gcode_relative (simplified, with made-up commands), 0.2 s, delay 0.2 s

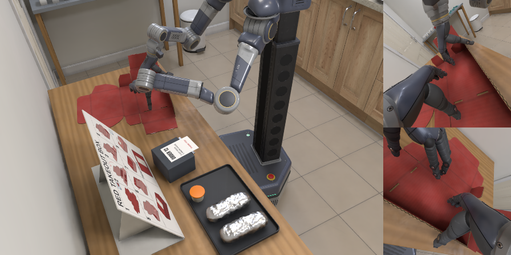R 470 -42 37, -33 -1 -94, 94 2 -33, 96, tips 15 -12 123, 21 105 125, 4 106 126, -12 106 122, -28 105 102. L 536 101 58, 3 -15 -99, -17 97 -15, 96, tips 15 11 123, 21 -103 125, 4 -105 125, -12 -106 122, -28 -103 103. Base. Camera 558 1266 916, -13 -73 -67, -97 24 -6

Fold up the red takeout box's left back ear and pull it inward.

T1 G91 G1 X0.3 Y0.2 Z-0.2 A0.0 B0.0 C0.0 S87.7
T1 M100 (middle) 0.1 0.5 -0.9
T2 G91 G1 X13.2 Y14.4 Z3.4 A-3.8 B-1.2 C0.6 S69.6
T2 M100 (index) -0.2 5.8 -0.1
T2 M100 (middle) 0.0 9.2 0.0
T2 M100 (ring) 0.0 9.3 0.0
T2 M100 (little) -0.1 9.4 1.3
